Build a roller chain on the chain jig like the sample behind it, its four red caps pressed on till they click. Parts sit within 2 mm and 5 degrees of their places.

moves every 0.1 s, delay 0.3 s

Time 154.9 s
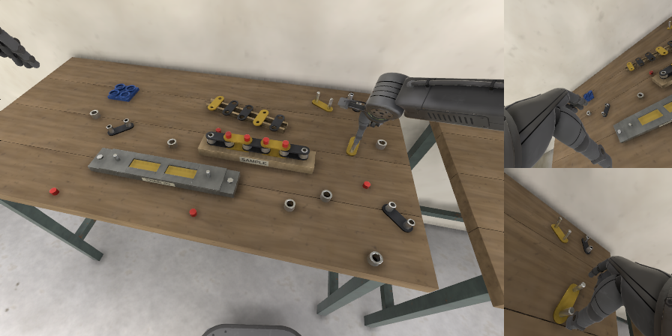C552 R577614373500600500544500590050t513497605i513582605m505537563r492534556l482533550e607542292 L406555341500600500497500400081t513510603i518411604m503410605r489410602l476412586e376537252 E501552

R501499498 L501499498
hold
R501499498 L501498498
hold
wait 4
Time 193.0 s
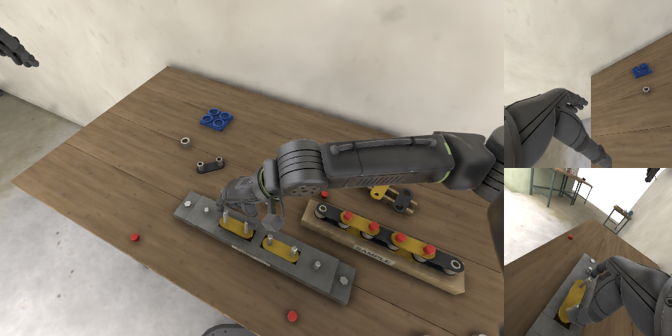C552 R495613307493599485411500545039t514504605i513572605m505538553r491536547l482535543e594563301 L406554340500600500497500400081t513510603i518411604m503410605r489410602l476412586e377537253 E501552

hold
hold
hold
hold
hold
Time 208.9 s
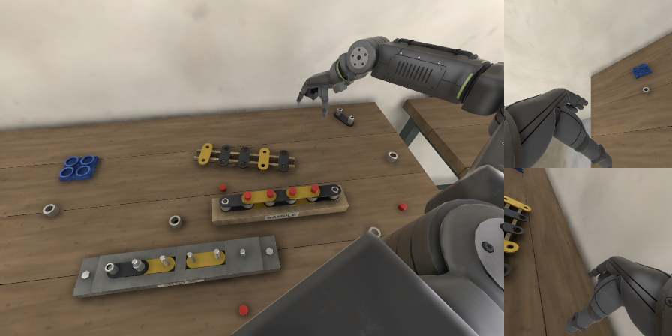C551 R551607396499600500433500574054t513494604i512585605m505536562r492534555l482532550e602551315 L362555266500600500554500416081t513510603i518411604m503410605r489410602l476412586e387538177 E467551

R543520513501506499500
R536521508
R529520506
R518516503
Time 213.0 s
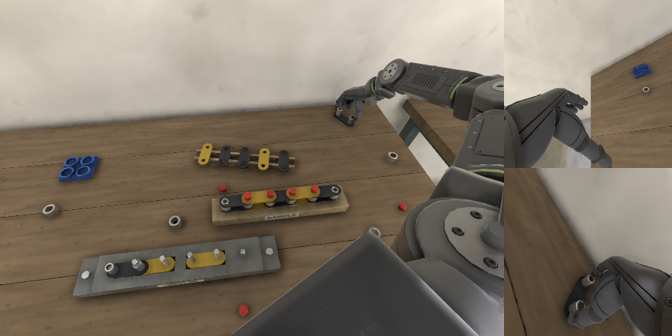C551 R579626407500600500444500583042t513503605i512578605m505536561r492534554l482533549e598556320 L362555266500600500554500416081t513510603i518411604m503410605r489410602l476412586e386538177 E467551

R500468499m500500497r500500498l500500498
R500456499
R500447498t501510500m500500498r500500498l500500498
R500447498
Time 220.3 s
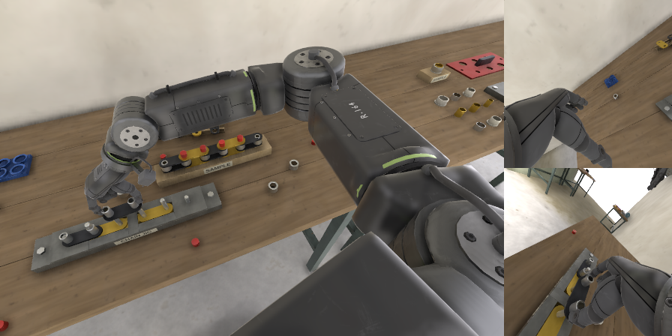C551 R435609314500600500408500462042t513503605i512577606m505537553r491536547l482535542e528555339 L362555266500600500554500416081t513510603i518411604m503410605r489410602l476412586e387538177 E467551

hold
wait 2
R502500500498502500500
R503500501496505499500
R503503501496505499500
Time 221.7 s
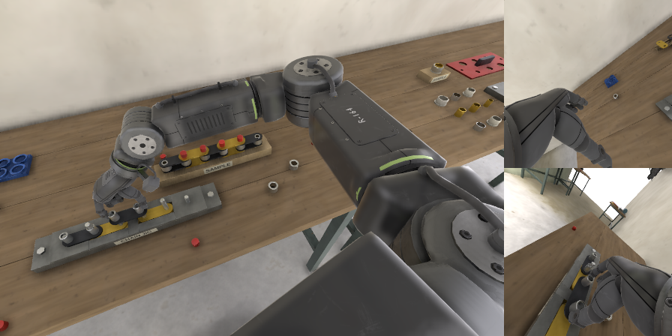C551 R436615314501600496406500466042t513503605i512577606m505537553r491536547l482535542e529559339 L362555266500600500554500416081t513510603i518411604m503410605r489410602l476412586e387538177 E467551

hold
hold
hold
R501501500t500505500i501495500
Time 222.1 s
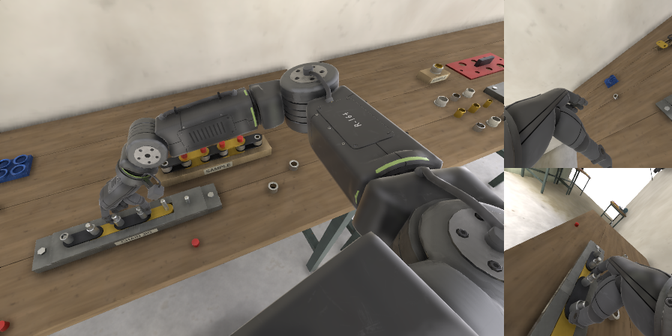C551 R436620314501600496406500466042t513503604i512577606m505537553r491536547l482535542e529562339 L362556266500600500554500416081t513510603i518411604m503410605r489410602l476412586e387538177 E467551

Rt501500500i501500500
Rt500499500i500501500
R501499500t500499500i499501500
R501498500t500498500i500502500
R501496499t500497500i500503500
R501490499t500493500i500505500m500499503r500500502l500499503
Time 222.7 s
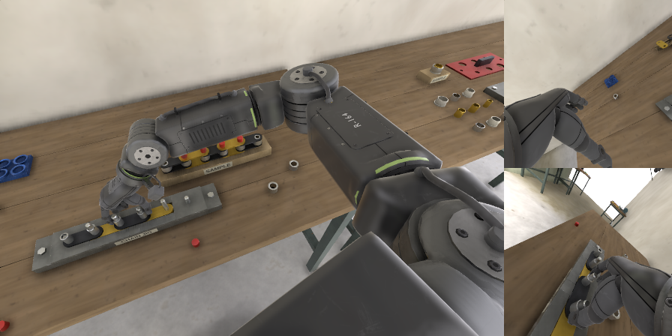C551 R436620314501600496406500466045t513501604i512579605m505537553r491536547l482535542e529562339 L362556266500600500554500416081t513510603i518411604m503410605r489410602l476412586e387538177 E467551

R503481500m500500505r500499503l500499502
R507469502m500500505r500498506l501498505
R513461504m500500505r500500504l500499502
R520463507500501500500m500500504r500500503l501498503
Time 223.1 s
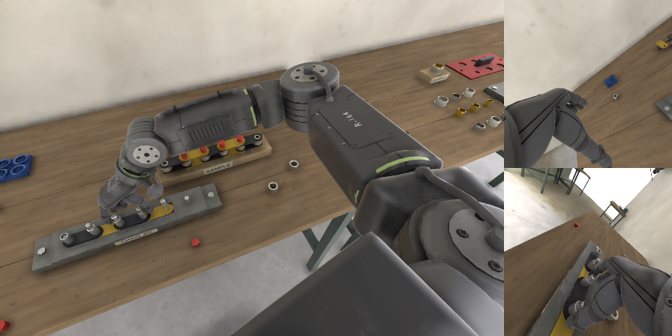C551 R436618314501600496406500466054t513495604i512585605m505537556r491535549l481535544e529560339 L362556266500600500554500416081t513510603i518411604m503410605r489410602l476412586e387538177 E467551

R526470509500502500500m500500503r500500502l501499502e526482505
R536478513500505500500m500500502l501500503
R545484518500507500500r500500502l500500501
R557490522500509500500l500500501
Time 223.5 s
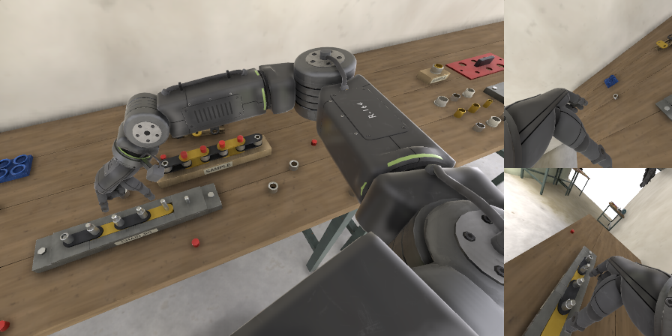C551 R441606316501600496405500468055t513494604i512585605m505537561r492534553l482532548e535554341 L362556266500600500554500416081t513510603i518411604m503410605r489410602l476412586e387538177 E467551

R566494526500510500500
R573497528500511500500e576497488
R575499529500512499500
R575500529500512499500
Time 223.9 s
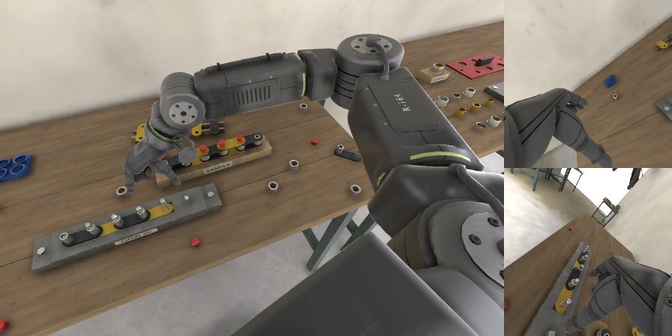C551 R459601323500600497403499477054t513494604i512585605m505537562r492534555l482532550e555551341 L362556266500600500554500416081t513510603i518411604m503410605r489410602l476412586e387538177 E467551

R575501529500512499500
R575501529500512499500
R576501529501512499500
R576500529501512499500
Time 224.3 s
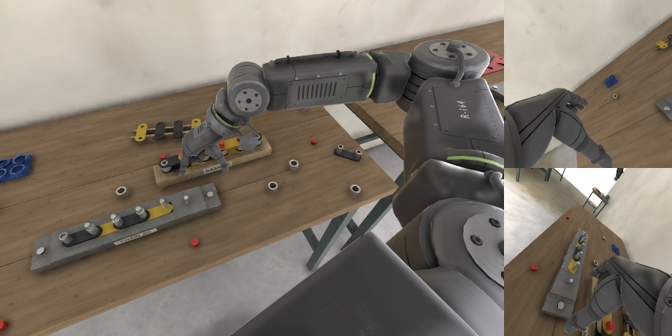C551 R484600333499600497400499491054t513494604i512585605m505537562r492534555l482532550e581551332 L362555266500600500554500416081t513510603i518411604m503410605r489410602l476412586e387538177 E467551

R576500529501512499500
R575500530500512499500
R575500530500512499500
R575500530501512499500e528500458
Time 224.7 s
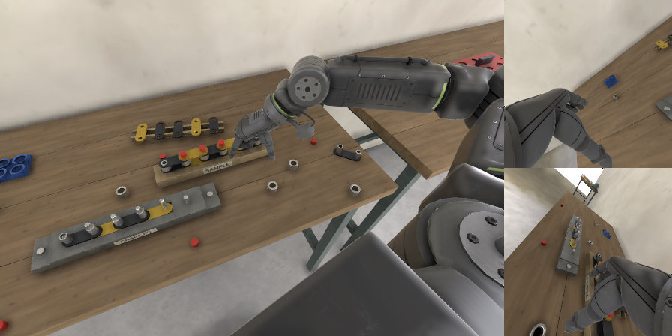C551 R506601342499600498400499503054t513494604i512585605m505537562r492534555l482532550e597551321 L362555266500600500554500416081t513510603i518411604m503410605r489410602l476412586e387538177 E467551

R575501529501512499500e523502462 Le499501501
R574501529501512499500e518503468
R572502528501512499500e513502473
R566505525500511499500e509502480
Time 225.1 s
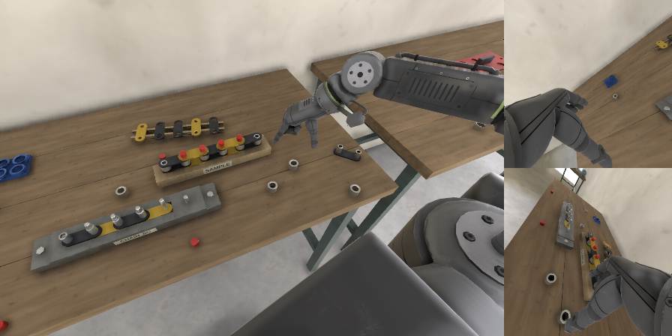C551 R531600353499600499402499518054t513494604i512585605m505537562r492534555l482532550e610550305 L362555266500600500554500416081t513510603i518411604m503410605r489410602l476412586e387538178 E467551

R558508522500510499500
R548513518501508499500
R540517515501506498500
R531524512501505499500
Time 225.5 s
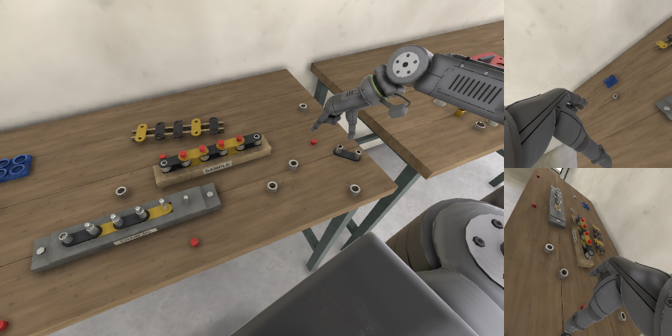C551 R557602363499600499405499532054t513494604i512585605m505537562r492534555l482532550e616552294 L361555267500600500554500416081t513510603i518411604m503410605r489410602l476412586e386539178 E467551

R525529509500504499500
R518532506
R513529504
R508522502
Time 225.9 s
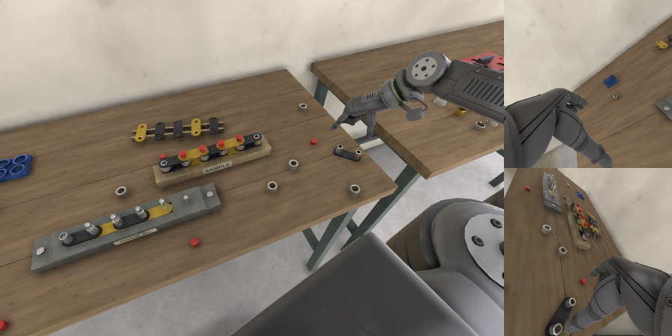C551 R568608367499600500407499538054t513494604i512585605m505537562r492534555l482532550e616552293 L361555267500600500554500416081t513510603i518411604m503410605r489410602l476412586e386539178 E467551

R504514501
hold
R500502499
hold
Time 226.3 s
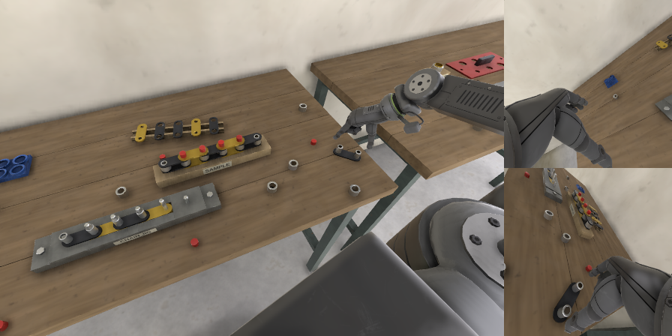C551 R572618369500600499408500539054t513494604i512585605m505537562r492534555l482532550e615553295 L361555266500600500554500416081t513510603i518411604m503410605r489410602l476412586e386538178 E467551

hold
hold
hold
R499499499
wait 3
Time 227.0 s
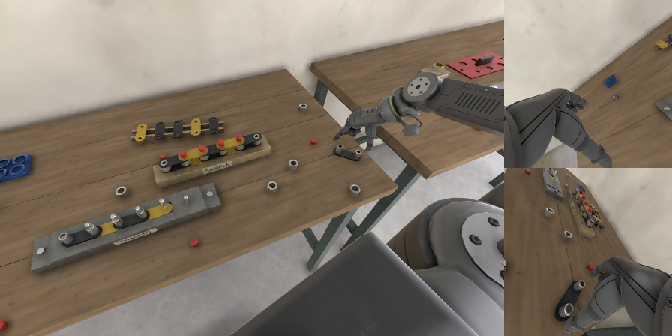C551 R572619369500600499408500539054t513494604i512585605m505537562r492534555l482532550e615553295 L361555266500600500554500416081t513510603i518411604m503410605r489410602l476412586e386538178 E467551

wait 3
R500508498501501500500
R499515497501502500500
R500519497
R500516498
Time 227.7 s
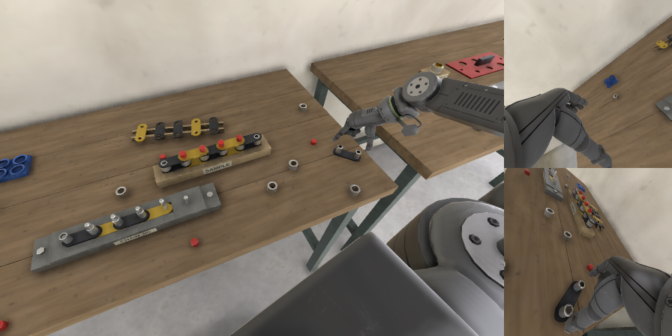C551 R572619369500600500408500539054t513494604i512585605m505537562r492534555l482532550e615553295 L361555266500600500554500416081t513510603i518411604m503410605r489410602l476412586e386539178 E467551

R501510498500501500500
hold
hold
hold
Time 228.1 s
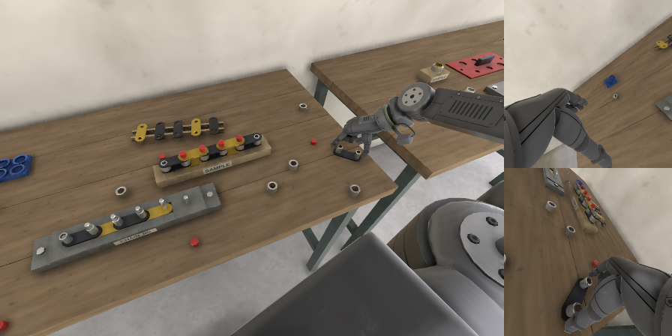C551 R572625368500600500409500541054t513494604i512585605m505537562r492534555l482532550e615553296 L361555266500600500554500416081t513510603i518411604m503410605r489410602l476412586e386538178 E467551

hold
Rt499504500i500498500
Rt499506500i500496500
Ri500496500
Rt500505500i500496500
Rt500505500i500496500
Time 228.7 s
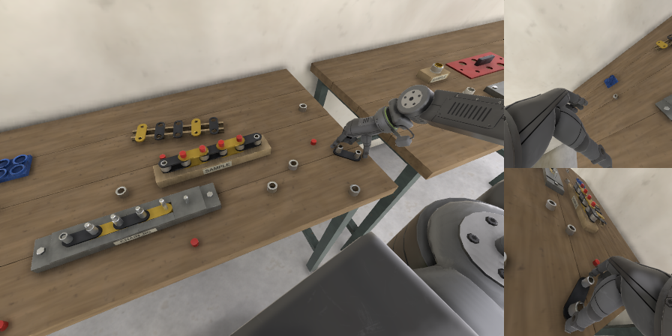C551 R572625368500600500409500541051t513496605i512583606m505537562r492534555l482532550e615553296 L361555266500600500554500416081t513510603i518411604m503410605r489410602l476412586e386538178 E467551

Rt500505500i500496500
Rt500502500i500499500
Rt500506501i500494501m500500499r500500499
Rt501511501i501489501m500500497r500500498l501500498
hold
R499498499m500500497r500500498l501500498
R497492499m500500497r500500498l500500498
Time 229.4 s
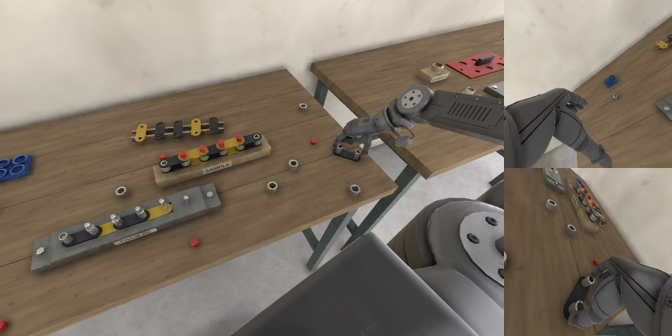C551 R572625368500600500409500541042t512502605i512577606m505537561r492534554l482532549e615553296 L361555266500600500554500416081t513510603i518411604m503410605r489410602l476412586e386539178 E467551

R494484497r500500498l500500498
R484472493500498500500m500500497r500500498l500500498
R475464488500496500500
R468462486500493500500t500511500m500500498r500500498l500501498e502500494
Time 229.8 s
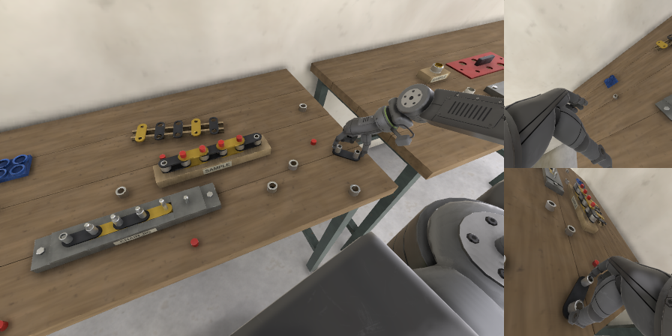C551 R571623368500600500409500541042t513503605i513577606m505537557r492534552l482533547e615553296 L361555266500600500554500416081t513510603i518411604m503410605r489410602l476412586e386538178 E467551

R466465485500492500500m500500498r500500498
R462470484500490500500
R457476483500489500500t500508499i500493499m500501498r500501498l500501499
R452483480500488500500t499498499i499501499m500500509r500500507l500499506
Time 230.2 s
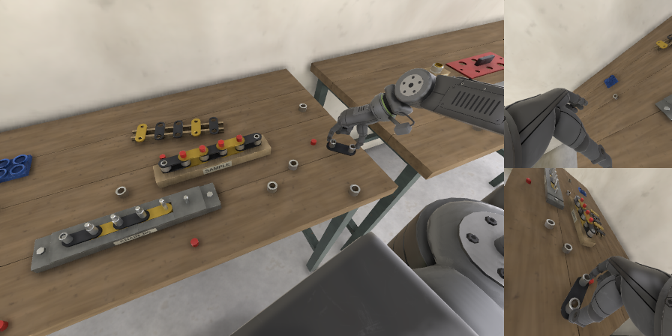C551 R561611364500600500406500535030t513511605i513569606m505537554r492534549l482533544e616552294 L361555267500600500554500416081t513510603i518411604m503410605r489410602l476412586e386538178 E467551

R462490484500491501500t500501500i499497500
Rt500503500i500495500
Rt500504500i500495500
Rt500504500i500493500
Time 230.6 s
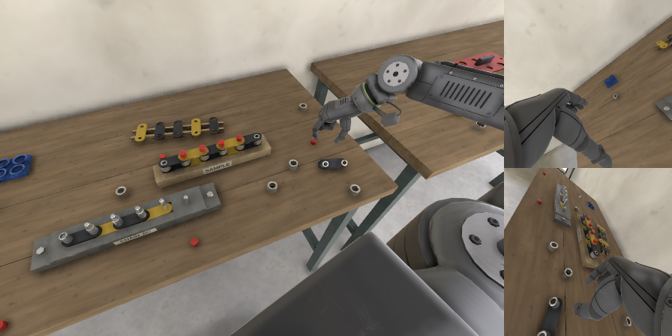C551 R546605358501600500403501523025t512514604i513566606m506536560r492534554l482532549e614551297 L362555267500600500554500416081t513510603i518411604m503410605r489410602l476412586e386538178 E467551

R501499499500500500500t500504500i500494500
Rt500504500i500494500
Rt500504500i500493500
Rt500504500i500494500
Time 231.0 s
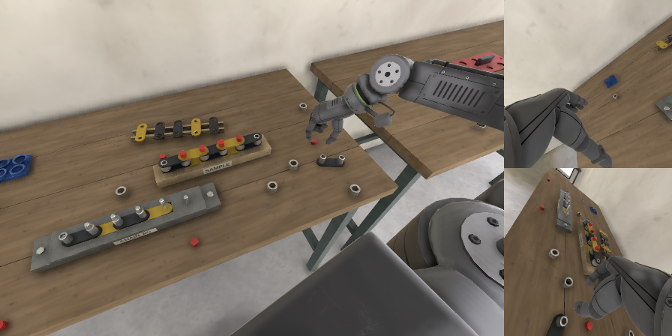C551 R545604358500600500402500522018t513518604i513559606m506537563r492534556l482532550e614551298 L362555266500600500554500416081t513510603i518411604m503410605r489410602l476412586e386538178 E467551

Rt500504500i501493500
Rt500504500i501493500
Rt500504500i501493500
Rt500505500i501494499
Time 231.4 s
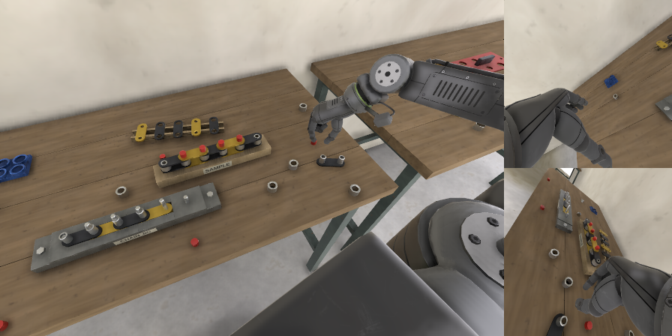C551 R545604358500600500402500522008t513523605i513550606m506537563r492534556l482532550e614551298 L362555266500600500554500416081t513510603i518411604m503410605r489410602l476412586e386538178 E467551

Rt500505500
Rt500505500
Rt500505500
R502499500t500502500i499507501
